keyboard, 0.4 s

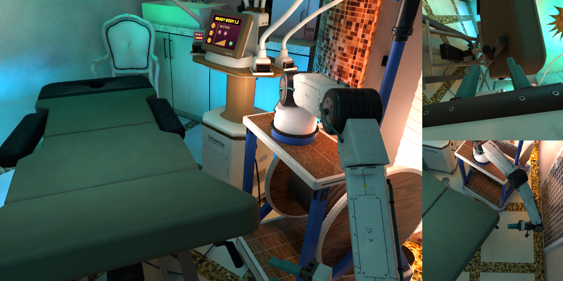R 148 628 506, -81 13 57, -7 -99 12, 50. Camera 1429, 0 49 87, 100 -1 0

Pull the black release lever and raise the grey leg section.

> a17 f8 w14
